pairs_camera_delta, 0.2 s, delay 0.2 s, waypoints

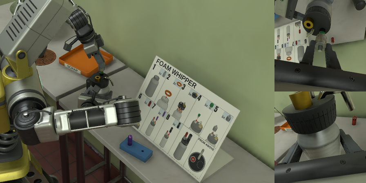R -151 3 1850, 19 -43 88, 98 17 -13, 78. L -138 -112 1778, 36 70 61, -13 -62 78, 24. Base. Camera 1262, 5 -78 -62

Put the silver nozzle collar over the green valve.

R: position x=+0 y=+0 z=+0 rotation rx=+0.1 ry=-0.5 rz=-0.3 grip=-8 | L: position x=+0 y=+9 z=+7 grip=-8 | base forward=+1 left=+0 turn_left=-0.1
